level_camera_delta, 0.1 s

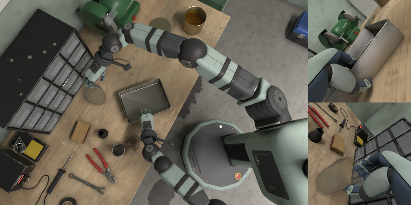R -217 824 256, -13 99 -11, -72 -17 -67, 32, tips 12 17 104, 18 62 105, 3 62 106, -10 62 102. L -12 944 135, -6 93 36, 16 37 -92, 16, tips 13 -25 104, 18 -52 105, 4 -54 105, -10 -53 102. Camera 965, 2 98 21, 100 -2 0

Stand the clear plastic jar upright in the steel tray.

R500500500500500500501t500500500i500501500m500499500r500500500 L500500500500500500493t500497500i500505500m500504500r500505500
